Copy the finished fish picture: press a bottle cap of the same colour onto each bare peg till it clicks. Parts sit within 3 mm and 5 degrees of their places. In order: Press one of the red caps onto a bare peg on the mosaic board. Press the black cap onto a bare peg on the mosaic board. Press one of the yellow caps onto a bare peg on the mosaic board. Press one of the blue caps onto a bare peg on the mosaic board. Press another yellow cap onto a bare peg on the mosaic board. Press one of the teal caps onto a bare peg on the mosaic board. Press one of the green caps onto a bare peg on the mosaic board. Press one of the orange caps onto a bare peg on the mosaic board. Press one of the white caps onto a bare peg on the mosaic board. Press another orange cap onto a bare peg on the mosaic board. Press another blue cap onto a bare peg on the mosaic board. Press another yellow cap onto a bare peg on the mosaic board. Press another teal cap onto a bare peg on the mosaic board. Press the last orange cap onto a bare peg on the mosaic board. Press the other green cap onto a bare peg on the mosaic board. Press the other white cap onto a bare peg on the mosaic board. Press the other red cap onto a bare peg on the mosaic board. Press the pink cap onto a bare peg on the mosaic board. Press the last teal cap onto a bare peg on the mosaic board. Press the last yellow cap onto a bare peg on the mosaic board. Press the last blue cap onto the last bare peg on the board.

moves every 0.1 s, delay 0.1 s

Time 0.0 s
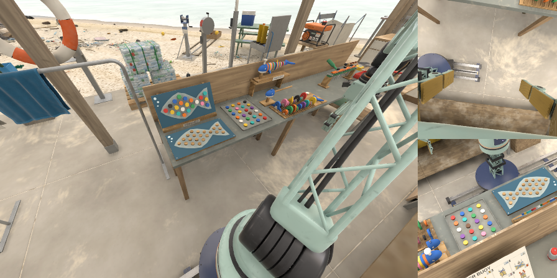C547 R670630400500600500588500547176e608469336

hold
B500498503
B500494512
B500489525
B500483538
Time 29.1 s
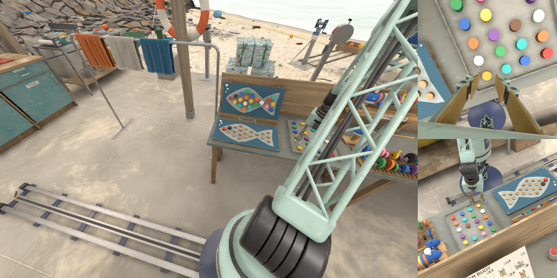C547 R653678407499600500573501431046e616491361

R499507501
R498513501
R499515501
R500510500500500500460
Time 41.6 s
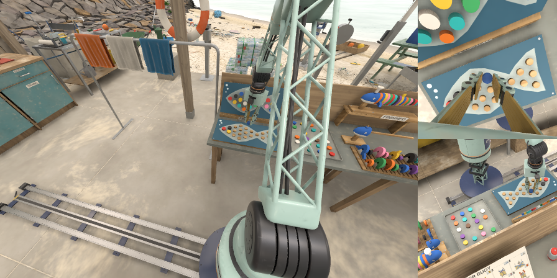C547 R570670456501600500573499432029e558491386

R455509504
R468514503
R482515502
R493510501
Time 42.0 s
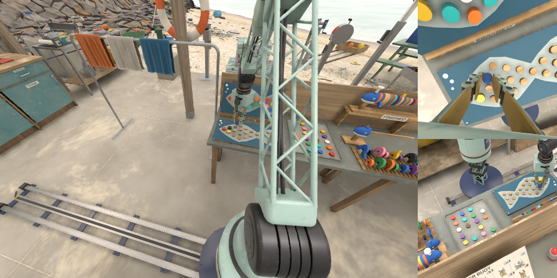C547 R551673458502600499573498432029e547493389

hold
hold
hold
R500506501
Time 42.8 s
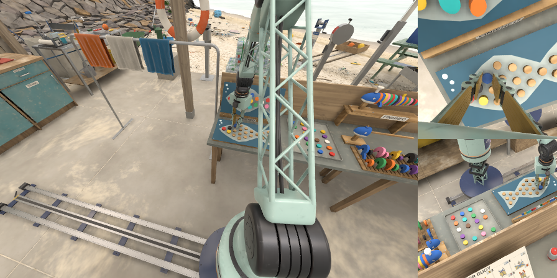C547 R549679458500600499573499432029e546497392

R500508500
R500508500
R500509500
R500510500
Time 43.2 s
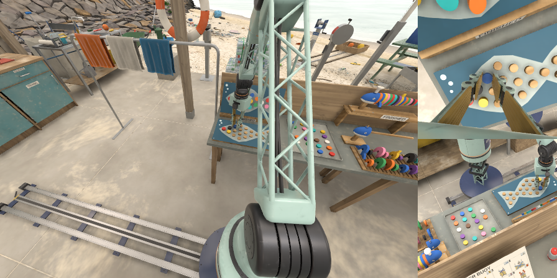C547 R549681458500600500573500432030e546498394

hold
hold
R500504500
R500498500
hold
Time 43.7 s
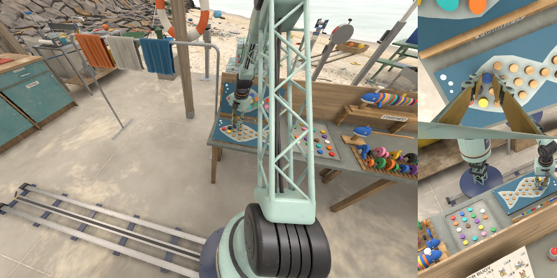C547 R549681458500600500573500432029e546498393

R500498500
hold
hold
R500501500
R500502500500500500510
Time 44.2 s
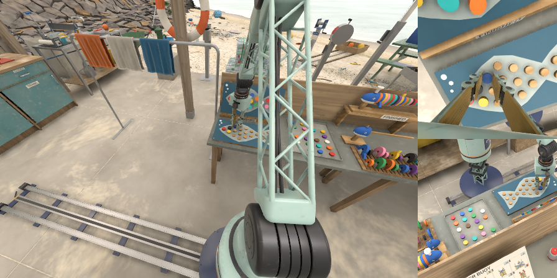C547 R549680458500600500573500432029e546498393

R500502500500500500505
hold
hold
hold
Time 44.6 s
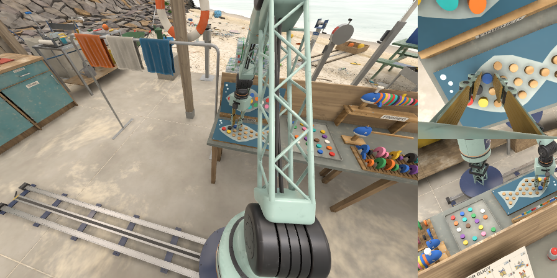C547 R549681458500600500573500432035e546498393

hold
R500499500
R500494500
R500489500500500500479
R500490500
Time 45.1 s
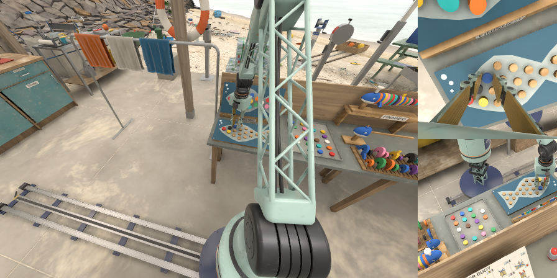C547 R549679458500600500573500432035e546497393

hold
R500500500
hold
hold
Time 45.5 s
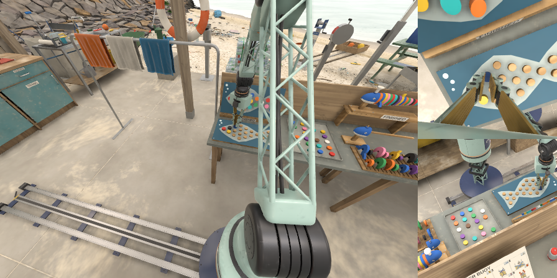C547 R549678458500600500573500432014e546496391

R500501500
R500503500
R500505500
R500506500
R500505500
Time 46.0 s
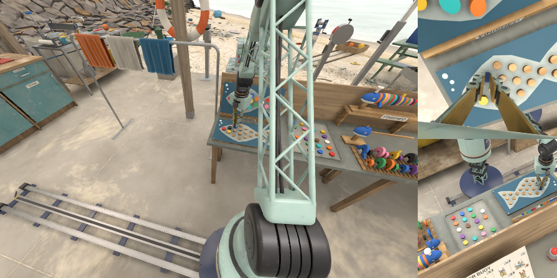C547 R549679458500600500573500432014e546496392

R500504500
R500505500
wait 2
R500508500
R500511500
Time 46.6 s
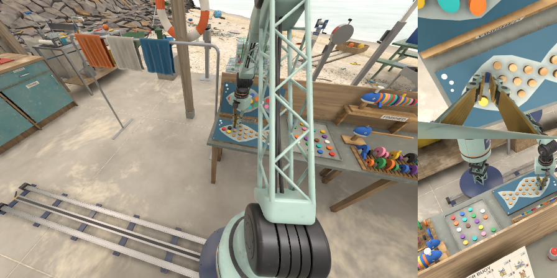C547 R549679458500600500573500432014e546497393

R500514500
R500516500
R500516500
hold
hold
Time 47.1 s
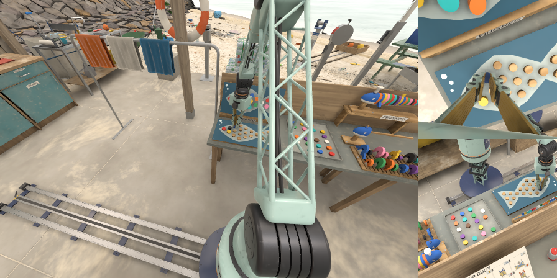C547 R549680458500600500573500432014e546498393

R500502500
R502489500500500500532
R510478499
R522473497
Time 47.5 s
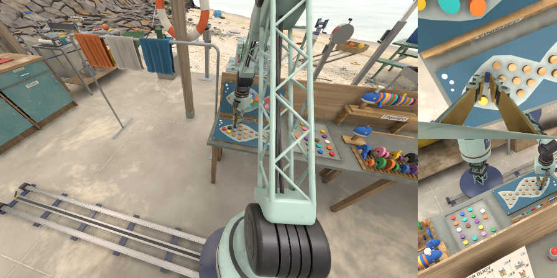C547 R550677458500600499573499432019e546496392

R537481495
R548489494
R553496494
R554499494500500500500
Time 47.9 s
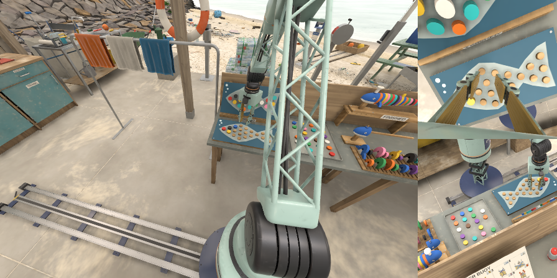C547 R566670456500600500573500432046e555491386

R554500493
R554500493
R553501494
R553501494
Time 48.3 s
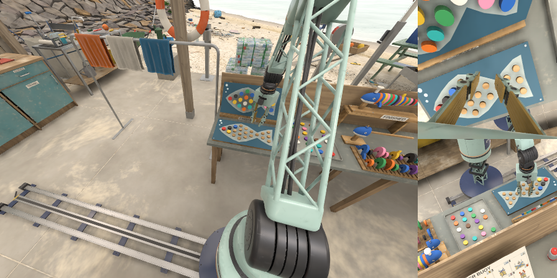C547 R589670453499600500573501432046e570491384

R553500493
R554500493
R554500494
R554500494
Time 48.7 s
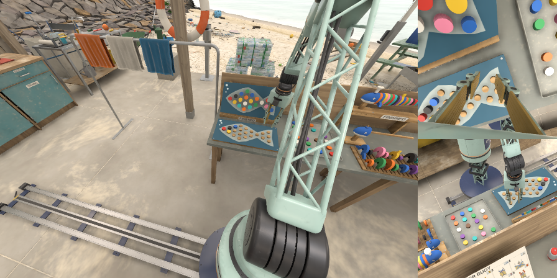C547 R611670451498600500573501432046e583493382

R553500493
R553500494
R553501494
R553500494
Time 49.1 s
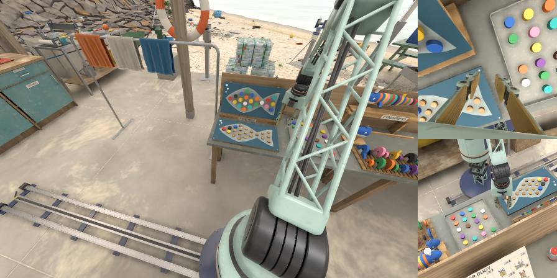C547 R633670448498600500573501432046e597497379

R553500494
R554501493
R554502493
R553503493
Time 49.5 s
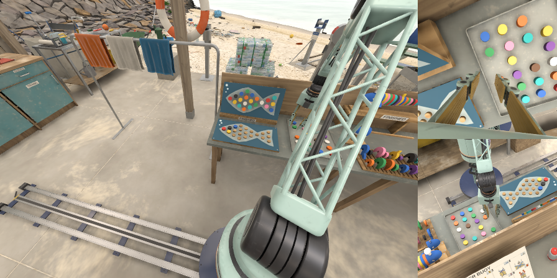C547 R656670446498600500573501432046e610501376

R548509494
R542515495
R529518497
R515518499
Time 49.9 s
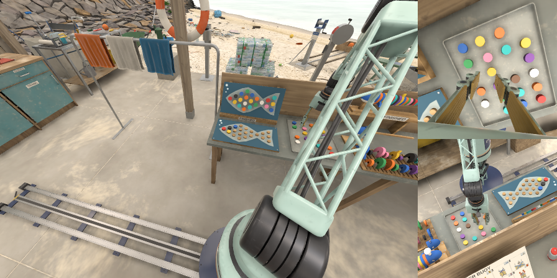C547 R675674443498600500573501432046e622509374

R504512500
R501505500
hold
hold
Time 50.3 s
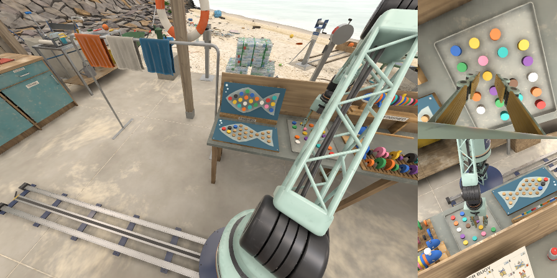C547 R677678443499600500573500432046e625513375

R499507501
R499513500
R500515500
R500511500500500500460
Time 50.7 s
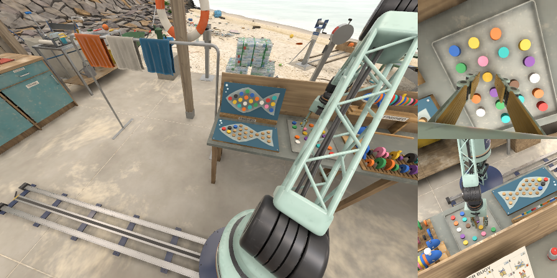C547 R677681443500600500573500432046e625514376

R500506500500500500460
R500505500500500500460
R500501500500500500460
hold
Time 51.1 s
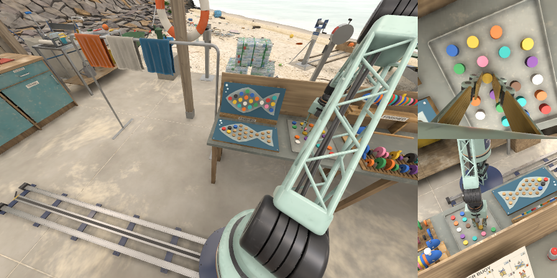C547 R677684443500600500573500432030e626517377

hold
hold
hold
R497488500
R492476500
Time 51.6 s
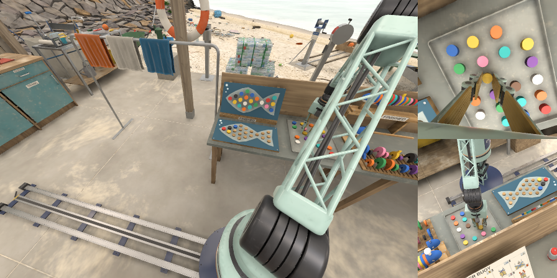C547 R677684443499600500573500432029e626517377

R478467500
R464470501
R451479502
R446488503
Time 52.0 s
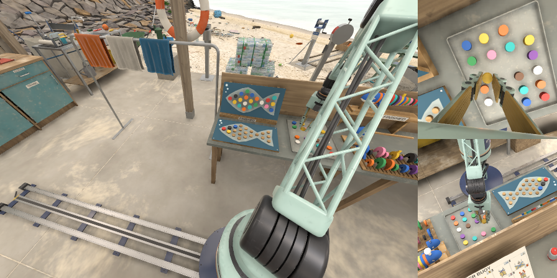C547 R666671444501600501573500432029e619506374

R443497503
R442499502
R442500501
R443501501
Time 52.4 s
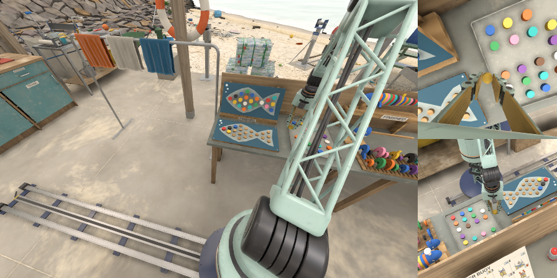C547 R643670444501600500573499432029e605498376

R442500502
R442500502
R442501502
R443500502
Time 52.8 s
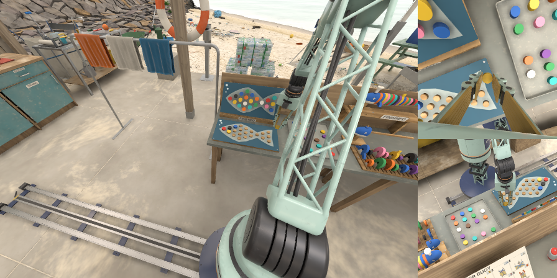C547 R619670445501600500573499432029e591492378

R443500502
R443500502
R443501502
R442500502
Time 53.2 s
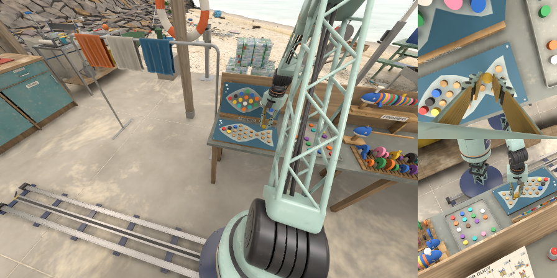C547 R595670445501600500573499432029e576489380

R443500503
R443500502
R443501502
R443502502
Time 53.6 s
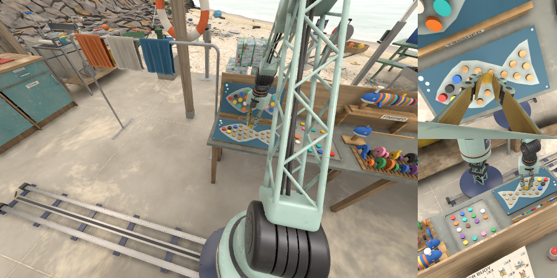C547 R571670446501600500573499432029e561487382

R446505502
R452509501
R466513501
R480515501
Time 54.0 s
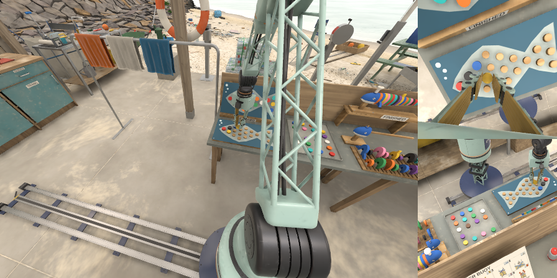C547 R550672446501600500573499432029e547487384

R492511501
hold
hold
hold
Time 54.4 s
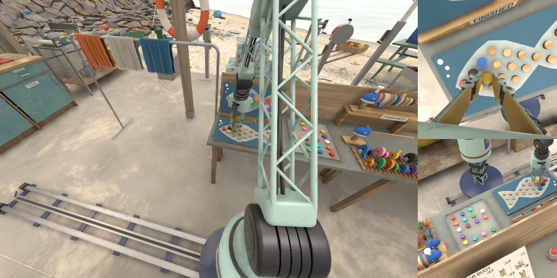C547 R546676447500600500573500432029e544490386

R501505500
R501510500
R501512501
R500509500
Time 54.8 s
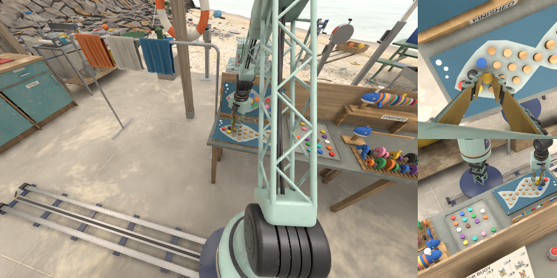C547 R547678447500600499573500432029e545491387

R500507500
R500507500
R500508500
R500508500
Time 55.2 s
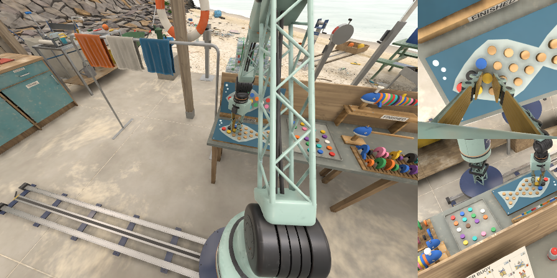C547 R547681447500600500573500432030e545493389

R500509500500500500500
hold
hold
R501503500
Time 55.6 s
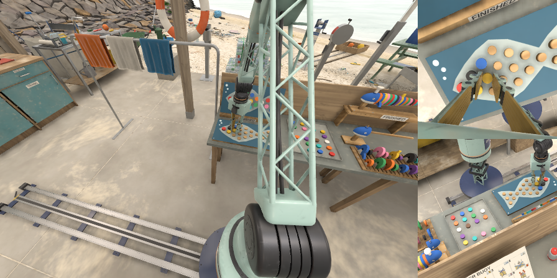C547 R547681447500600500573500432029e545494390

R500498500
hold
hold
hold
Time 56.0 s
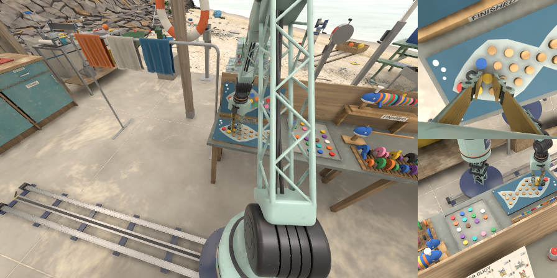C547 R547681447500600500573500432029e545493389

R501498500500500500510
R501498500500500500505
hold
R500498500
